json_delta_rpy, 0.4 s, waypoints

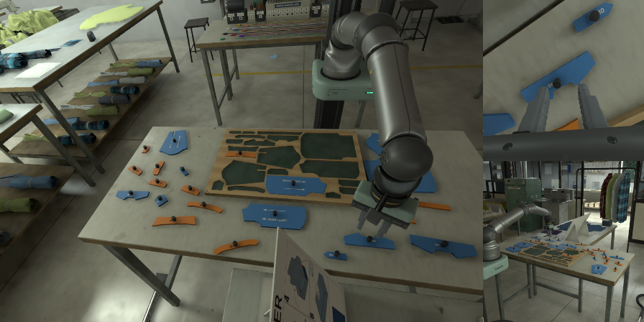R 771 6 57, 6 -3 -100, -45 -89 0, 33. Base. Camera 1103 -180 616, -68 -21 -71, -18 98 -12

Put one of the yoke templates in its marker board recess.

{"arm": {"position": {"x": 5.3, "y": 5.8, "z": -4.3}, "rotation": {"roll": -0.2, "pitch": -0.2, "yaw": 0.5}}, "base": {"forward": 0.0, "left": 0.3, "turn_left": 0.0}}
